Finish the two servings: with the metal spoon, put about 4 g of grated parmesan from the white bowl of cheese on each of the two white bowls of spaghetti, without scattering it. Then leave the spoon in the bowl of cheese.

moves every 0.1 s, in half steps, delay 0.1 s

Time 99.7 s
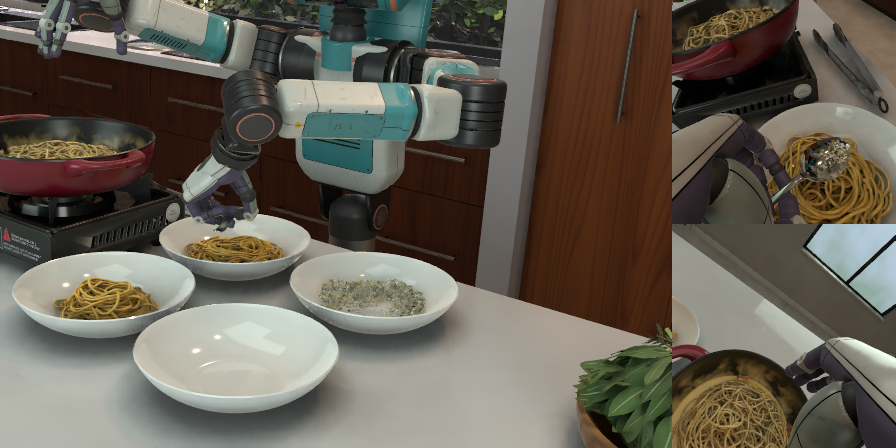C518 R410540577500600500429500430093t515490622i521603619m504605623r487605619l472601598e394529662 L468595544526594523591484462000t518468605i520451607m506469589r492468600l482468571e553550548

R500500500 L506482507459502536500
L508484506459500536500
L508484508459500536500
L511486514459500534500
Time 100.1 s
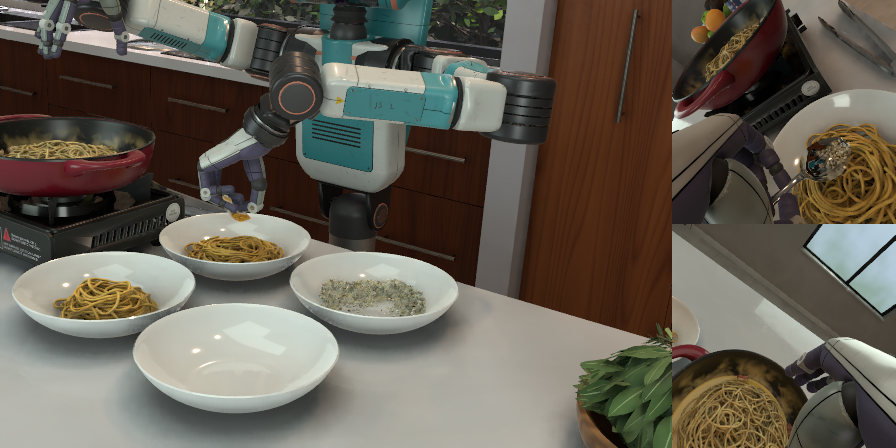C518 R410541577500600500429500430093t515490622i521603619m504605623r487605619l472601598e394529662 L468592544499600492593498464000t518468605i520451607m506469589r492468600l482468571e570549550

L512488518458500532500
L512488518458500532500
R500498502 L512490516458500532500e557510523
R501500498 L511494512463500527500e548508521
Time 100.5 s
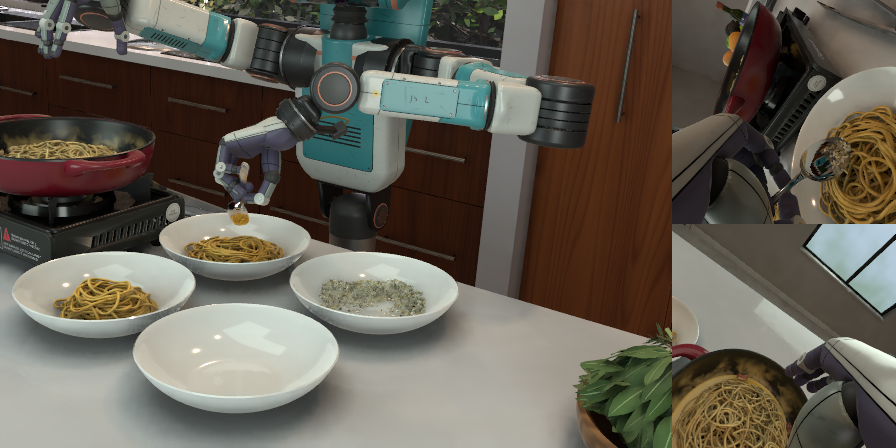C518 R410540578500600500429500430093t515490622i521603619m504605623r487605619l472601598e394529662 L470588546475589462592510462000t518468605i520451607m506469589r492468600l482468571e584551555

L509492510470500521500e535514516
L506494507477500518500
L503498503484502512500
L502496501
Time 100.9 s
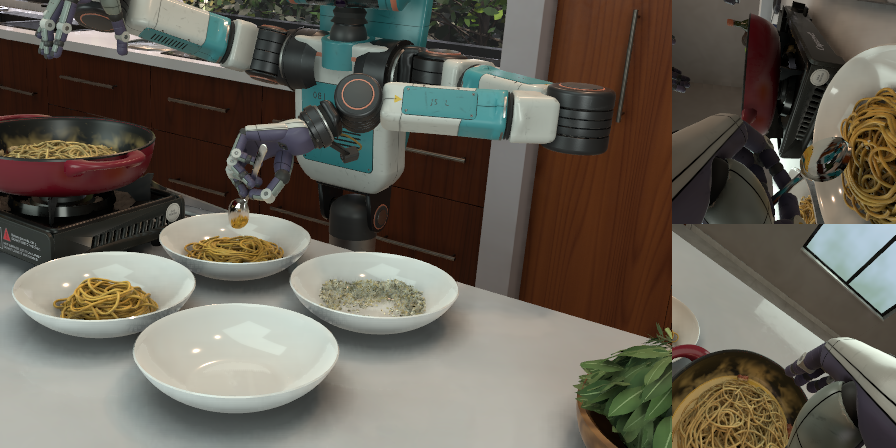C518 R410541577500600500429500430093t515490622i521603619m504605623r487605619l472601598e394530661 L471587548460572443590517459000t518468605i520451607m506469589r492468600l482468571e592554559

R500498502 L502498501
R499498502 L507498494504494501500
L518498488511486504500
L532498480518478508500
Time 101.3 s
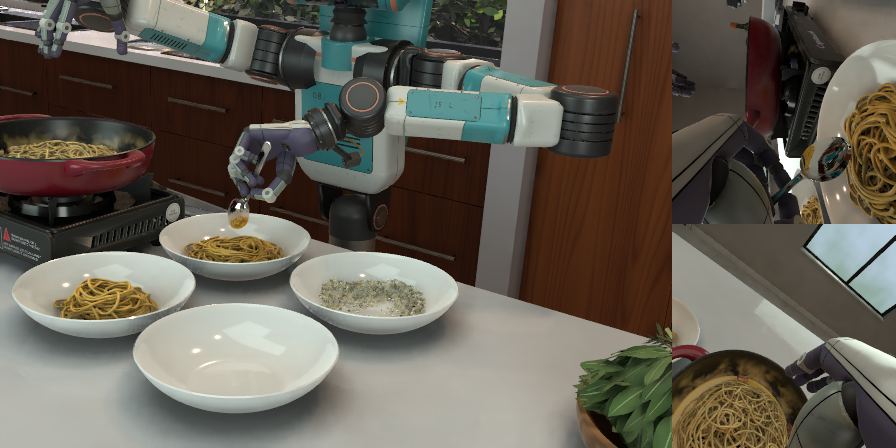C518 R410540577500600500429500430093t515490622i521603619m504605623r487605619l472601598e394529661 L472586547459570441590519460000t518468605i520451607m506469589r492468600l482468571e594555559

L543496471523472509500
L549496466527468510500
L555496464529464512500
L556498466530462514500
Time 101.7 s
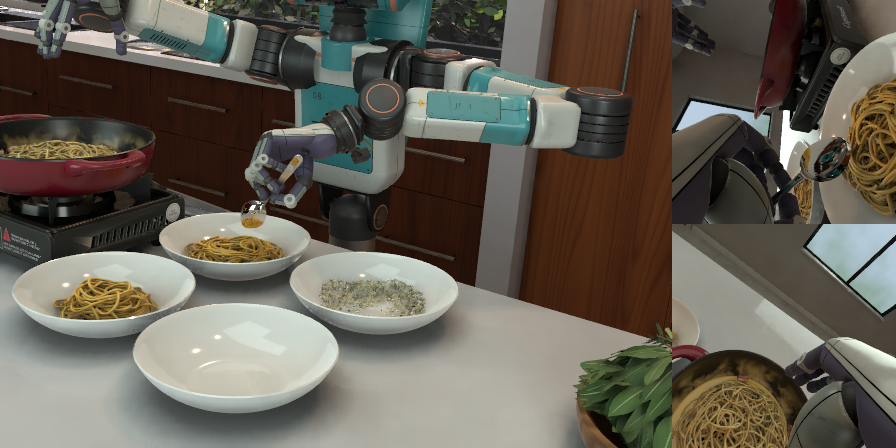C518 R410540577500600500429500429093t515490622i521603619m504605623r487605619l472601598e394530661 L481586542466577446594530482000t518468605i520451607m506469589r492468600l482468571e602556564

R500500500 L550500468532464513500
R500500500 L543502473532464513500
L540504478531462511500
L539506483531462511500
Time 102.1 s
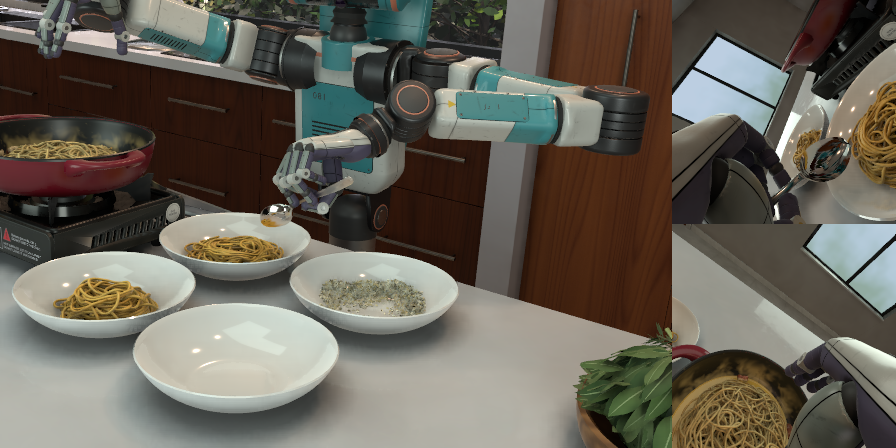C518 R410540577500600500429500430093t515490622i521603619m504605623r487605619l472601598e394530661 L491586535471585455591538513000t518468605i520451607m506469589r492468600l482468571e609556571

L538508487532462513500
L538510487532462513500
L540508486531462511500
L538508487531462511500
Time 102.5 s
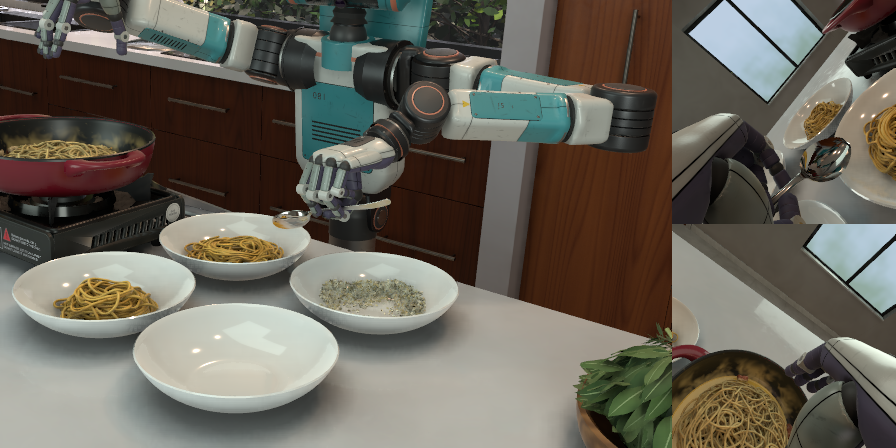C518 R410540577500600500429500430093t515490622i521603619m504605623r487605619l472601598e394530661 L499588532473591469579539547000t518468605i520451607m506469589r492468600l482468571e613555574

L538510487532462513500
L538510485532462513500
L537512481531464511500
L534524471531464511500
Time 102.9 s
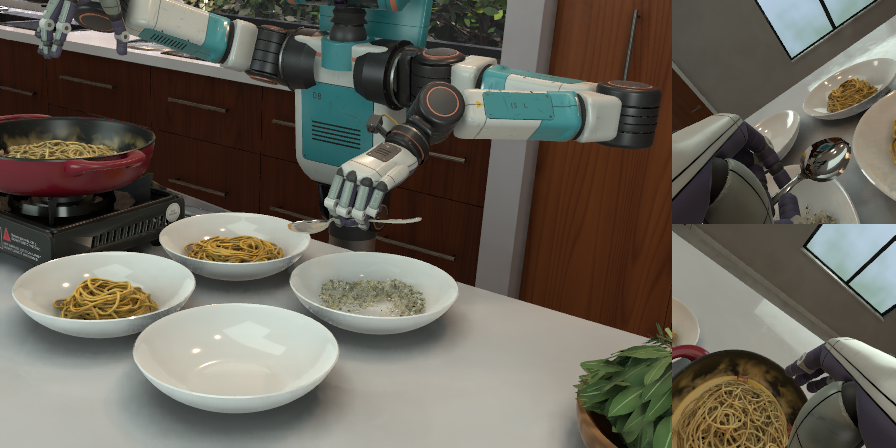C518 R410540577500600500429500430093t515490622i521603619m504605623r487605619l472601598e394530661 L509591529471594486554529579000t518468605i520451607m506469589r492468600l482468571e616555578

L530534460529464512500
R500498502 L521542452527466510500
L512546448523472509500
R500500498 L510538456516480506500
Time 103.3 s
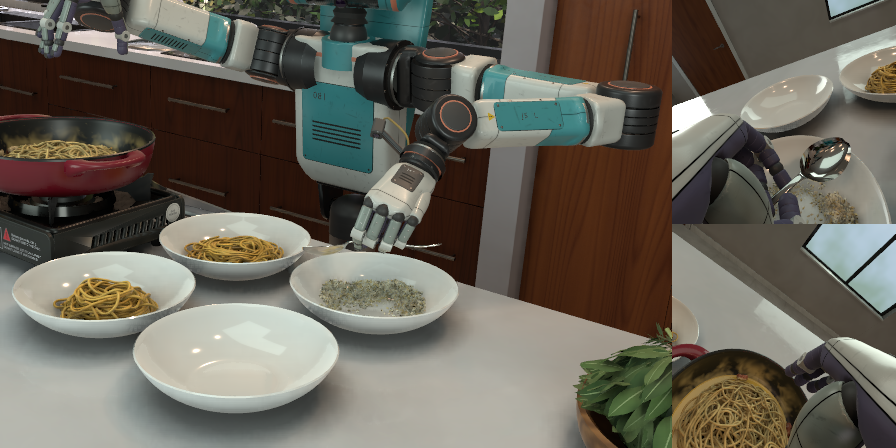C518 R410540578500600500429500430093t515490622i521603619m504605623r487605619l472601598e394530662 L515598521464593499529512595000t518468605i520451607m506469589r492468600l482468571e616555577

L510522471511486504500
L505510486505492503500
hold
hold
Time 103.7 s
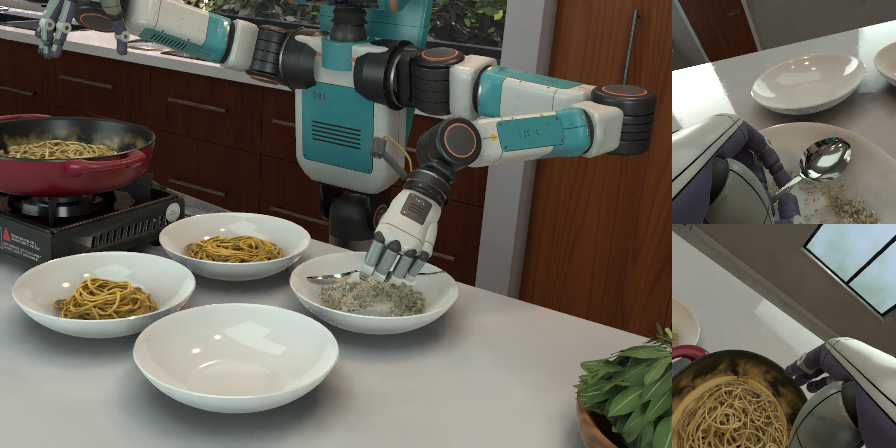C518 R410540577500600500429500430093t515490622i521603619m504605623r487605619l472601598e394530661 L516604514461592503518504598000t518468605i520451607m506469589r492468600l482468571e613557575

L499498502
L499500502
L499506502
L500514500502500500500
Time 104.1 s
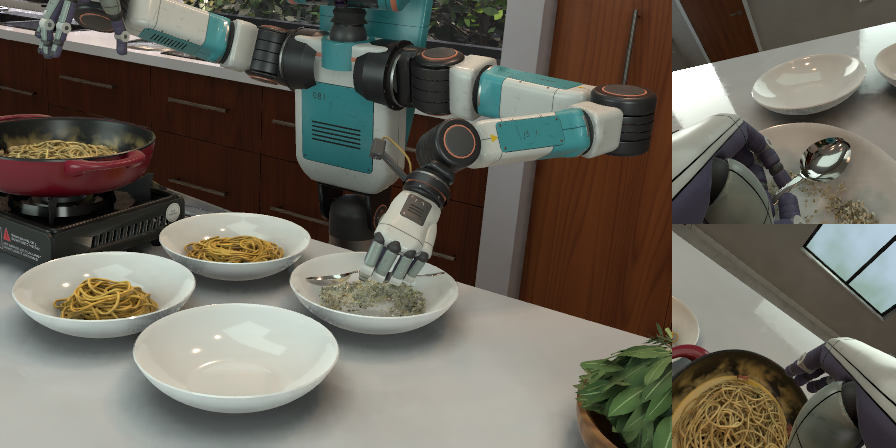C518 R410540577500600500429500430093t515490622i521603619m504605623r487605619l472601598e394530662 L516604514461592503517505598000t518468605i520451607m506469589r492468600l482468571e613557575

L500518500
L500518502
L500516502500500502500
L501514504
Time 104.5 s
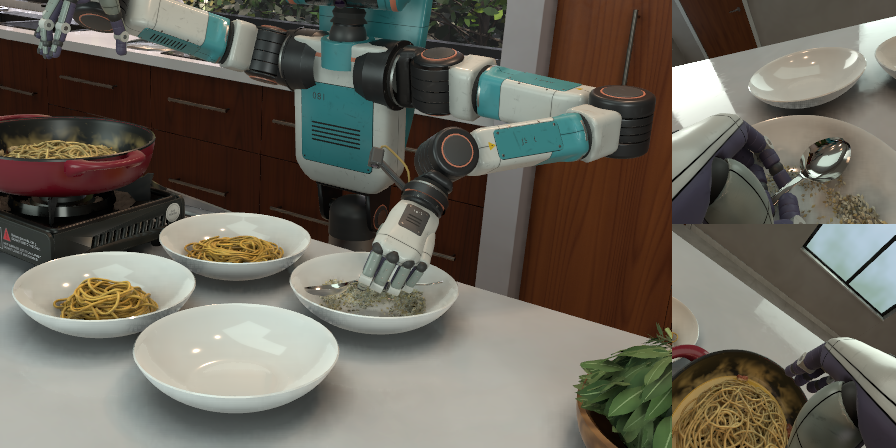C518 R410541577500600500429500430093t515490622i521603619m504605623r487605619l472601598e394530662 L516608514461592504518504598000t518468605i520451607m506469589r492468600l482468571e613557574

hold
R498500499 L498502499
hold
hold
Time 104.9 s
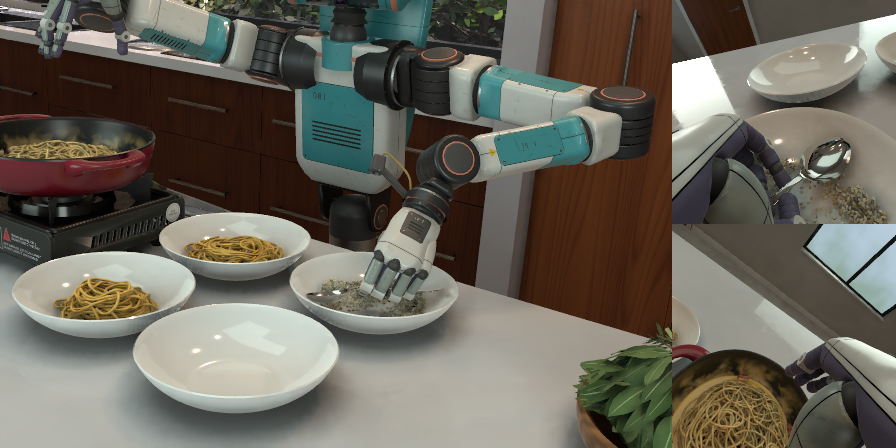C518 R410540577500600500429500430093t515490622i521603619m504605623r487605619l472601598e394530661 L516610515460592504517503598000t518468605i520451607m506469589r492468600l482468571e613558575

L500498500502500500500i500499502m500500503r499495505
Li499493504r498494506
Li499492504m500500503r498494506
L502498501i500492504m500499503r498493505
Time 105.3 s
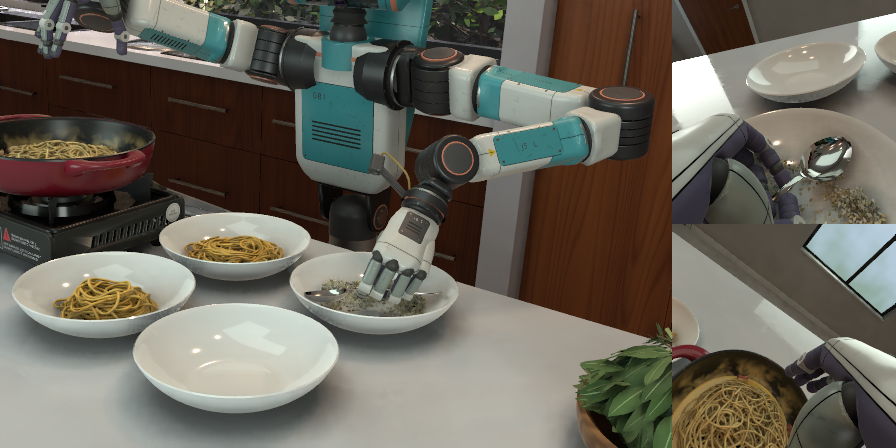C518 R410540577500600500429500430093t515490622i521603619m504605623r487605619l472601598e394530661 L516610514460592505518503598000t518468604i520448610m506469591r491464604l482468571e613558574

Li501498502m500499503r498493505
Li501504500m500500502r498493505
Li501504500m500500501r499492505
Li500504500r499492504
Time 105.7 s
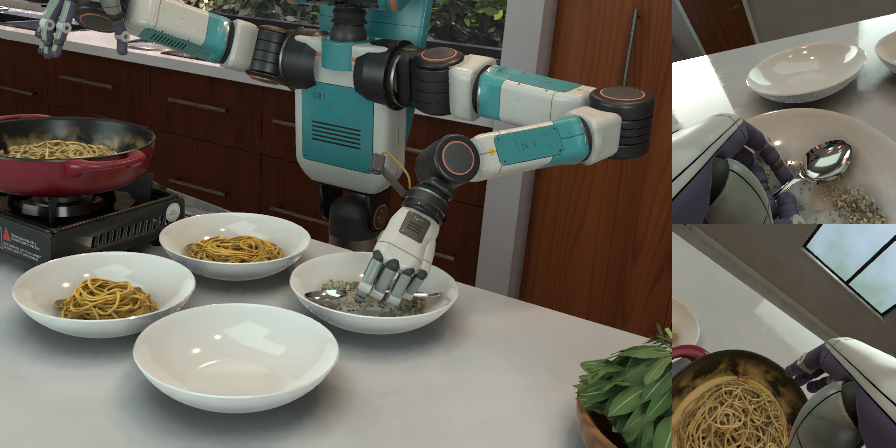C518 R410540577500600500429500430093t515490622i521603619m504605623r487605619l472601598e394530661 L516610515460592505518503598000t518467604i521443613m506469594r488456610l482468571e613557574

Li500504500r500492504
Li500503500r500491504
Li500502501m500499500r500492503
Li500502501m500499501r500493503
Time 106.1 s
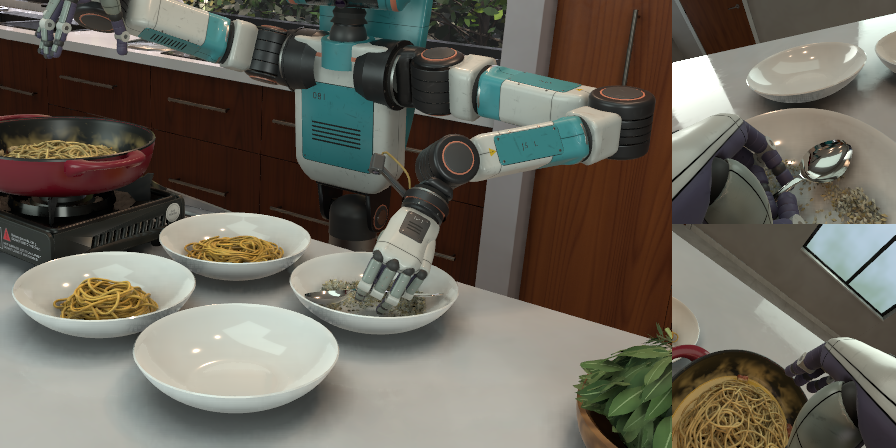C518 R410540577500600500429500430093t515490622i521603619m504605623r487605619l472601598e394530661 L516610515460592505518503598000t518467604i521448613m506469594r488447615l482468571e613557574

Li499502501m500498501
R500498502 Li499500501m500498502r500497502
Li499496502m500499502
Li499492503m500500501
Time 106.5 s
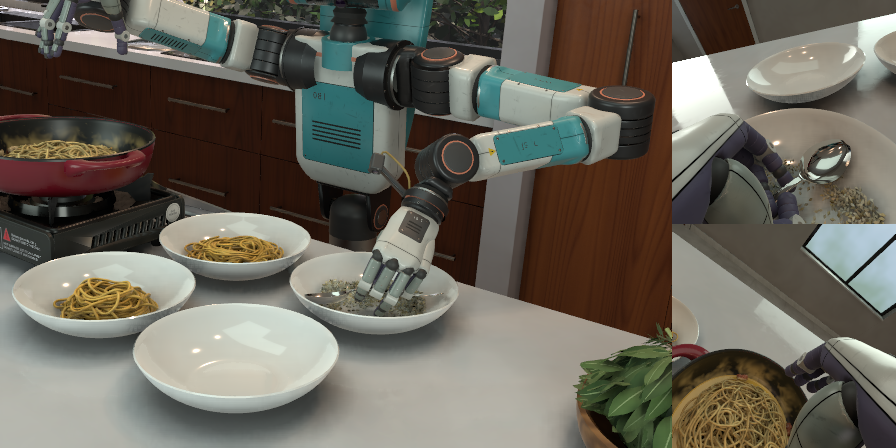C518 R410540578500600500429500430093t515490622i521603619m504605623r487605619l472601598e394530662 L516610515460592505518503598000t518467604i520449615m506468594r488438619l482468571e613557574

Li500494503m500501501
R502498500 Li501497502m500502501
Li501498501
Li501498501m500501500
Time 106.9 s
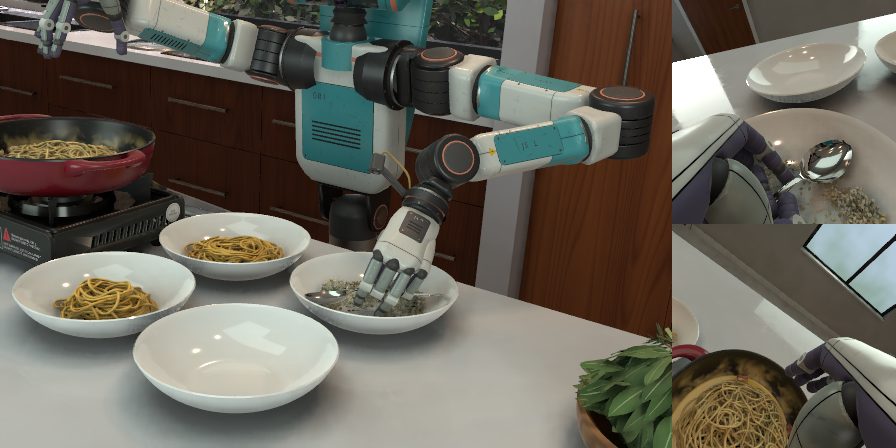C518 R410540577500600500429500430093t515490622i521603619m504605623r487605619l472601598e395530661 L516610515460592505518503598000t518467604i520442618m506469594r488437620l482468571e613557574

L500500502i500498501m500499500
L499500502i500499501m500498500
Li500499501m500497501
Li500498501m500496501
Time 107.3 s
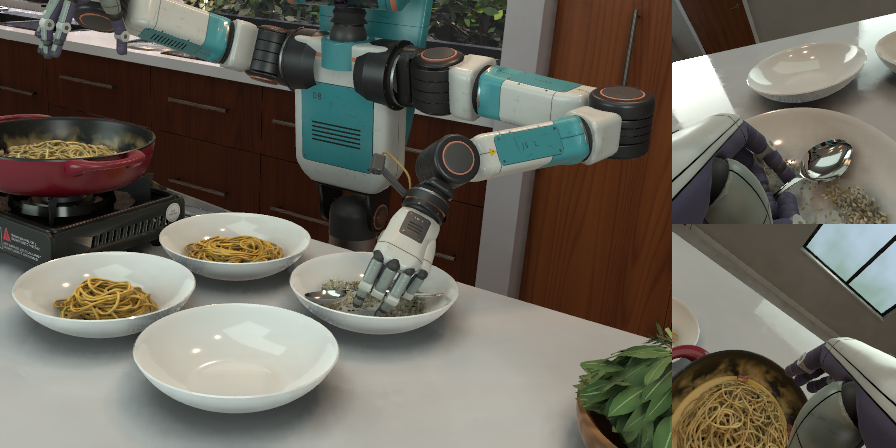C518 R410540577500600500429500430093t515490622i521603619m504605623r487605619l472601598e394530661 L516610515460592505517503598000t518467604i520440619m506470594r488437620l482468571e613557574

L500500500i500498501
Li500498501
Li500498501m499500502
Li500498501m499503500
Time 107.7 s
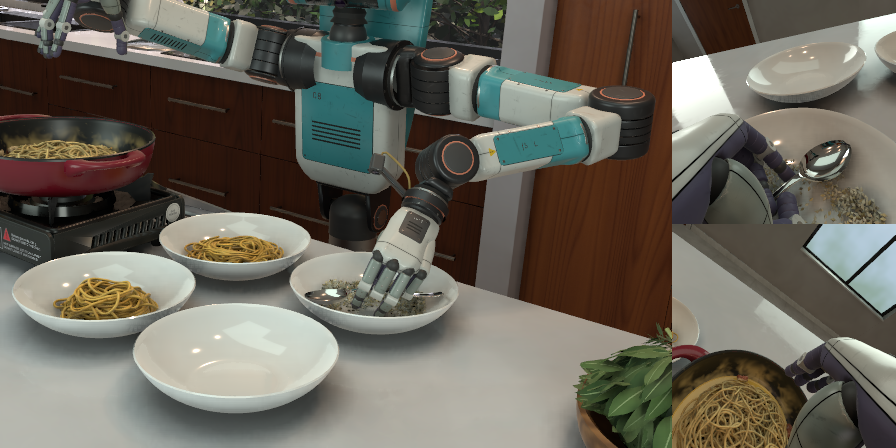C518 R410540577500600500429500430093t515490622i521603619m504605623r487605619l472601598e394530661 L516610515460592505518503598000t518467604i520438621m506467593r488437620l482468571e613557574

Li500497501m499504499
Li500497501m500504499
Lm501501500
L498498500i500498501m501499501
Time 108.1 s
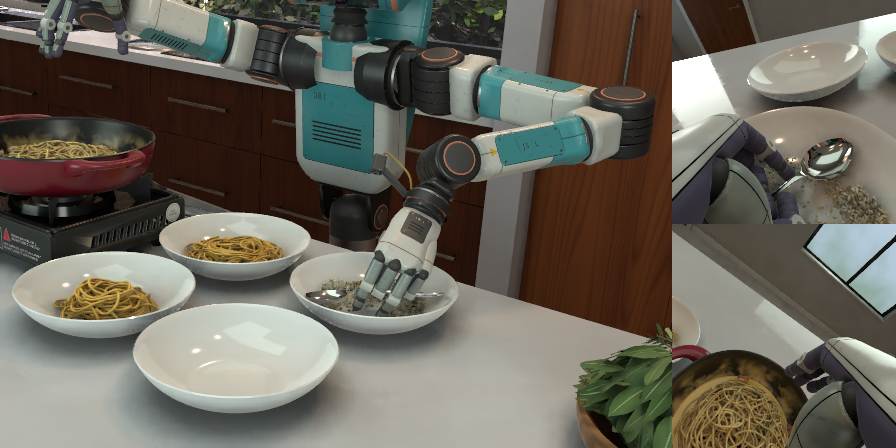C518 R410540577500600500429500429093t515490622i521603619m504605623r487605619l472601598e395530661 L516610515460592505517502598000t517467604i521434622m505471593r488437620l482468571e613558575

L498498500i500498501m501496503
Lm500497502
Lm500499501
hold
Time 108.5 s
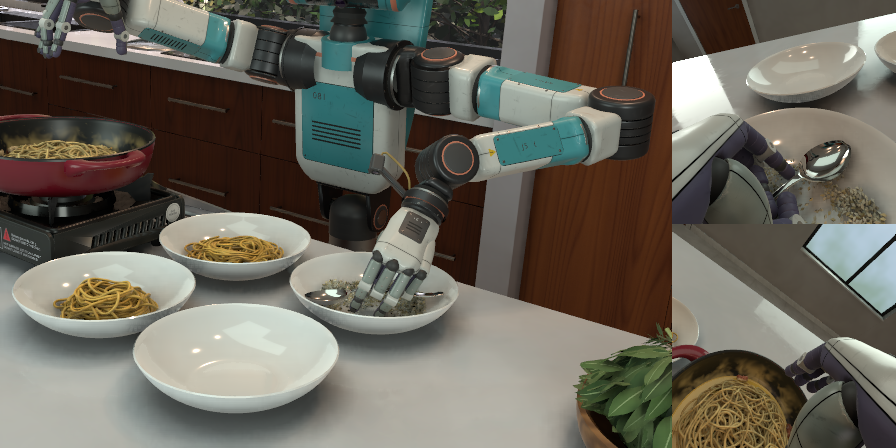C518 R410540577500600500429500430093t515490622i521603619m504605623r487605619l472601598e394530661 L516610515460592505518503598001t518467604i521432623m506469593r488437620l482468571e613558574

Lm500499502
Lm500499502
Li501497500
Li501496500m499499502
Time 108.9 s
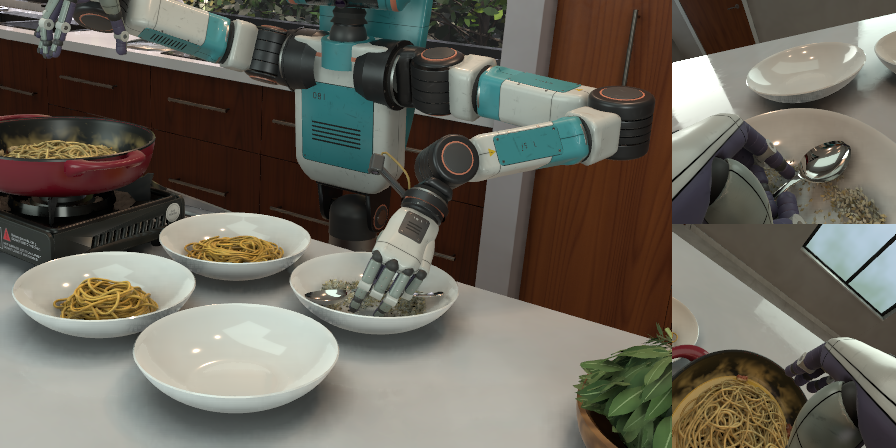C518 R410540577500600500429500430093t515490622i521603619m504605623r487605619l472601598e394530661 L516610515460592505518503598002t518467604i521431623m506469594r488437620l482468571e613558574

hold
Lm499499503
Lm500498503
Lm501498503
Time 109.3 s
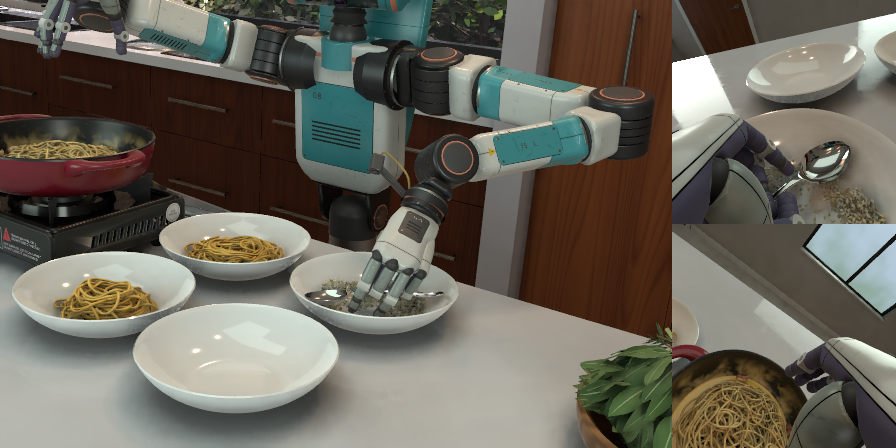C518 R410540577500600500429500430093t515490622i521603619m504605623r487605619l472601598e394530661 L516610515460592505518503598004t518467604i521428623m505469594r488437620l482468571e613558574

hold
Lm501497503
hold
hold
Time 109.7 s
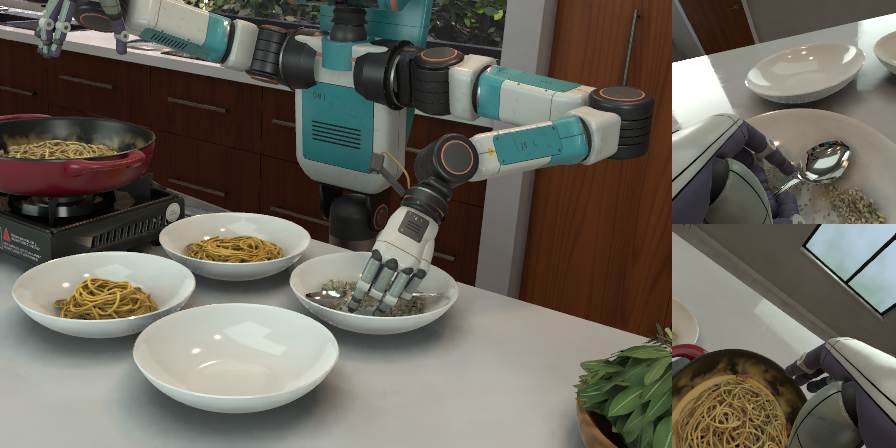C518 R410540578500600500429500430093t515490622i521603619m504605623r487605619l472601598e394530662 L516610515460592505518503598004t518467604i521427623m506468595r488437620l482468571e613558574

Lm500499502
Lm499499502
L505496503m499500501
L506490507m499500501
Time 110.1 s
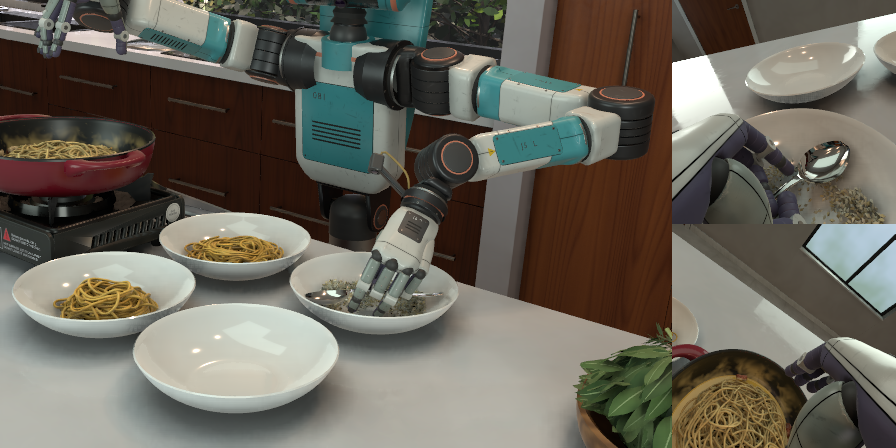C518 R410540578500600500429500430093t515490622i521603619m504605623r487605619l472601598e394530662 L516610515460592505518503598004t518467604i521427623m506468594r488437620l482468571e613558574

L502476508
L499464506m500501500
R499500502 L499454502m500500499
L500446500
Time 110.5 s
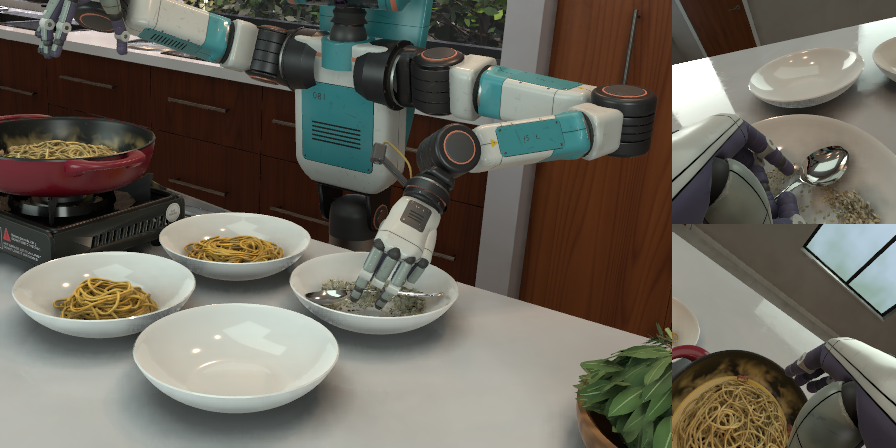C518 R410540577500600500429500430093t515490622i521603619m504605623r487605619l472601598e394530661 L516607516460592505517503598004t518467604i521427623m505468595r488437620l482468571e614557575

L504432499
L505416497
L517410486
L536416471
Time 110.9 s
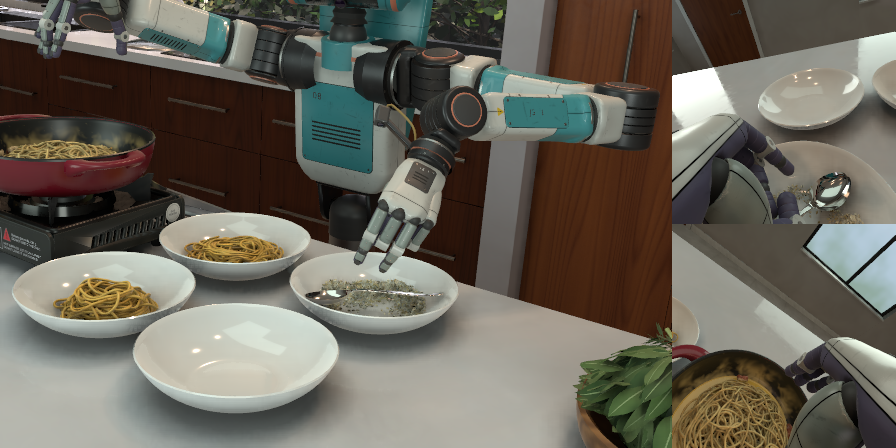C518 R410540577500600500429500430093t515490622i521603619m504605623r487605619l472601598e394530661 L517593516460592505517503598004t518467604i521427623m505468594r488437620l482468571e614555575

L549428462
L550438461
L542452468
R498500500 L527468475
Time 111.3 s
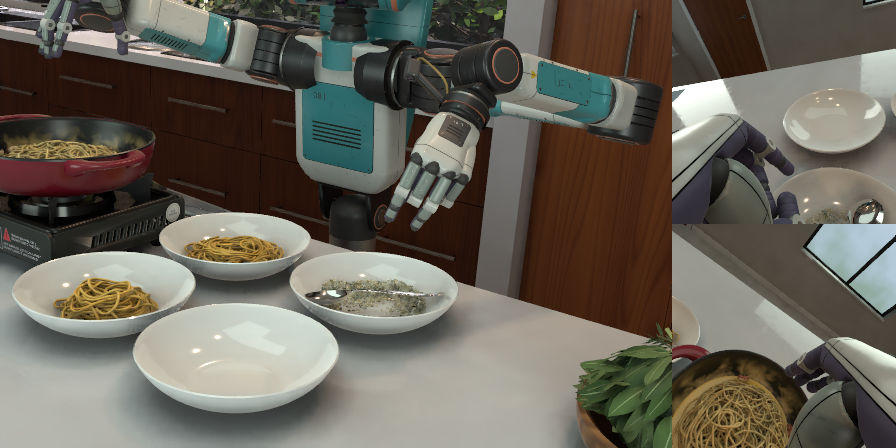C518 R410540577500600500429500429093t515490622i521603619m504605623r487605619l472601598e395530661 L526575508460592505517502598004t518467604i522427623m505468594r488437620l482468571e615553577

L515482486
R500498502
hold
L500500500
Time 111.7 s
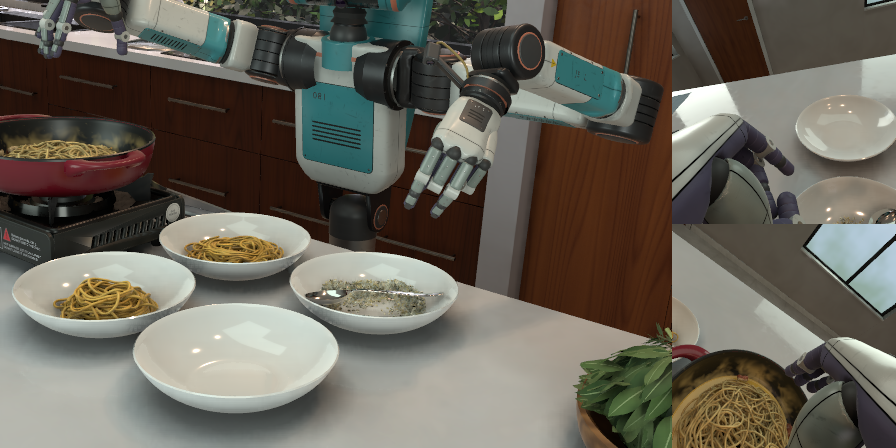C518 R410540577500600500429500430093t515490622i521603619m504605623r487605619l472601598e394530661 L530570505460592505518502598004t518467604i522427623m505468594r488437620l482468571e615553576

hold
L502498501
R502500500
hold
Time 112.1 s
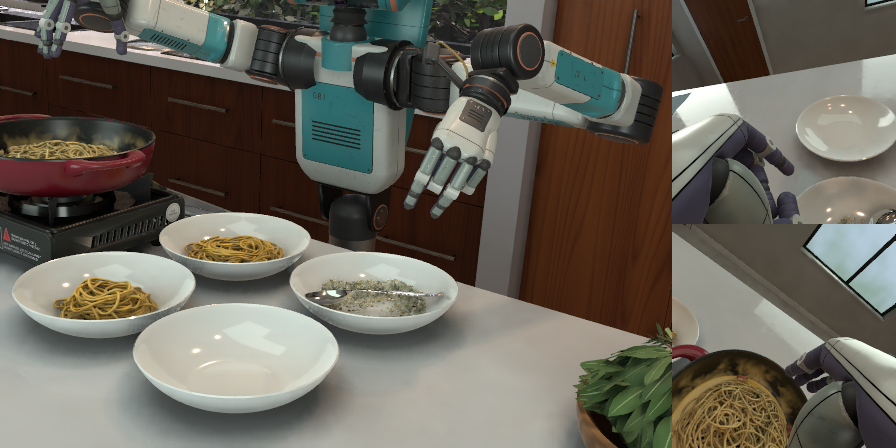C518 R410540577500600500429500430093t515490622i521603619m504605623r487605619l472601598e394530661 L530570504460592505518502598004t518467604i522427623m505468594r488437620l482468571e615553576

L500500500
hold
hold
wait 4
R500498502
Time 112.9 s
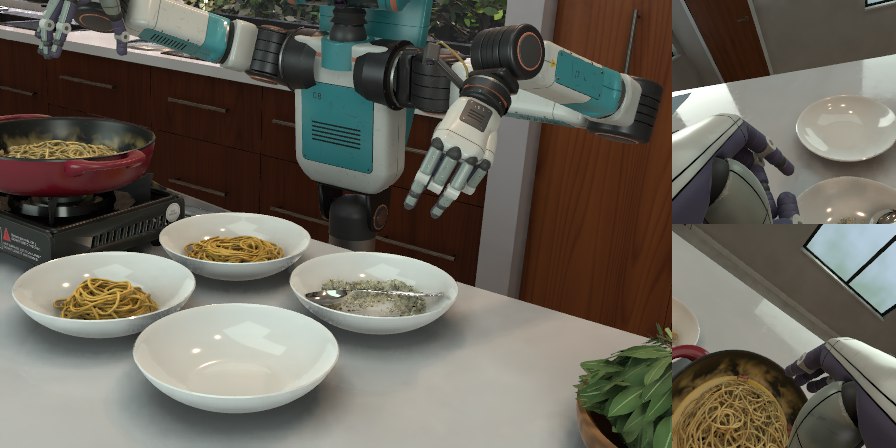C518 R410541577500600500429500430093t515490622i521603619m504605623r487605619l472601598e394530661 L530570504460592505517503598004t518467604i522427623m505468594r488437620l482468571e615553576

hold
R500498502
R500500498
hold
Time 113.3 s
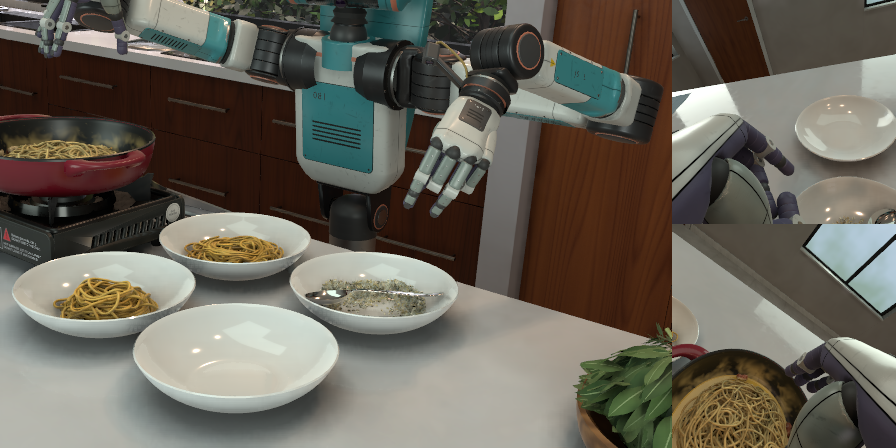C518 R410540578500600500429500430093t515490622i521603619m504605623r487605619l472601598e394530662 L530570505460592505518503598004t518467604i522427623m505468594r488437620l482468571e615553577

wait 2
R500500500
hold
R500498502 L499498502
hold
